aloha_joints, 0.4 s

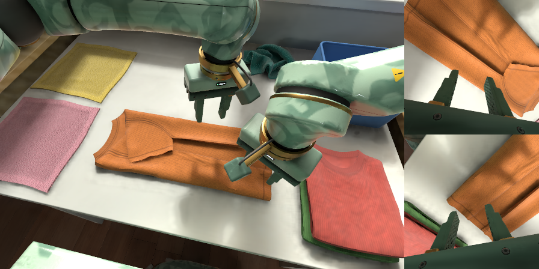R joints 125 23 -110 131 -112 84 -68, 385 -68 84, 5 0 -100, 51 86 2, 44. L joints 111 19 -94 101 131 -110 -36, 488 50 103, -6 6 -100, -45 89 8, 43. Torso joints 171. Base. Head 12 57. Camera 215 14 447, 53 11 -84, 20 -98 0
[1.940, 0.339, -1.643, 1.768, 2.294, -1.921, -0.629, 0.39, 2.182, 0.402, -1.917, 2.280, -1.957, 1.462, -1.194, 0.40, 0.171, 0.000, 0.000, 0.000, 0.202, 1.001]

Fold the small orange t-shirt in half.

[1.890, 0.109, -1.607, 1.524, 2.284, -1.995, -0.863, 0.39, 2.205, 0.489, -1.962, 2.359, -1.977, 1.396, -1.432, 0.40, 0.171, 0.000, 0.000, 0.000, 0.202, 1.001]
